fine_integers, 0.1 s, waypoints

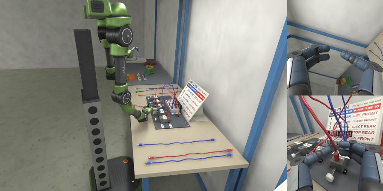R 455 7 106, 97 26 2, 26 -97 -2, 16, tips 0 -17 130, 12 16 131, -12 16 131. L 466 518 520, 100 3 10, 10 -18 -98, 24, tips 0 21 129, 12 -20 130, -12 -20 130. Base. Camera -149 -1193 804, 33 85 -40, 93 -36 0
45485,749,10587,-20503,-2560,-20952,1628,0,-1735,12973,1152,1594,13060,-1152,1611,13073,46626,51798,51989,-12708,10346,-13699,2383,0,2115,12946,1151,-2003,13028,-1152,-1953,13043,0,0,0

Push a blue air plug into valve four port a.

40309,-1533,14587,-18441,-5633,-21495,2419,0,-2154,12907,1151,1987,13041,-1151,2028,13040,50410,44966,48989,-16286,8424,-13244,2371,0,2121,12940,1151,-2037,13019,-1151,-1972,13023,35,-15,7
